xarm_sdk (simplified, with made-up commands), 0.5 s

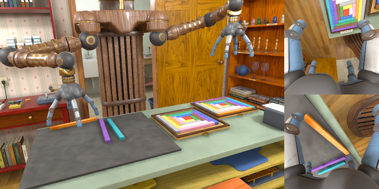R 465 -384 48, 0 0 -100, -16 99 0, 195, tips 0 -115 176, 139 0 161, 0 115 177, -140 0 160. L 465 552 298, 0 0 -100, 57 -82 0, 195, tips 0 110 179, 110 0 179, 0 -110 179, -110 0 179. Camera 1461 -349 418, -91 30 -27, 32 95 -4
right.set_servo_cartesian([464.8, -384.4, 48.1, 179.9, 0.1, -170.8])
right.set_gripper_position(850)
right.move_thumb(0.0, -114.6, 176.3)
right.move_index(138.7, 0.3, 161.2)
right.move_middle(0.1, 114.7, 176.8)
right.move_ring(-140.3, -0.3, 160.4)
left.set_servo_cartesian([464.7, 551.9, 298.0, 179.9, 0.1, 34.8])
left.set_gripper_position(850)
left.move_thumb(0.0, 109.7, 178.8)
left.move_index(109.8, 0.0, 178.8)
left.move_middle(0.0, -109.7, 178.9)
left.move_ring(-109.8, 0.0, 178.8)

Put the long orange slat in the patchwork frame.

right.set_servo_cartesian([464.5, -386.1, 47.1, 180.1, 0.1, -171.2])
right.move_thumb(0.0, -115.0, 176.6)
right.move_index(140.1, 0.3, 160.0)
right.move_middle(0.1, 115.5, 176.4)
right.move_ring(-140.0, -0.3, 159.9)
left.set_servo_cartesian([465.0, 552.1, 297.8, 179.9, 0.1, 34.8])
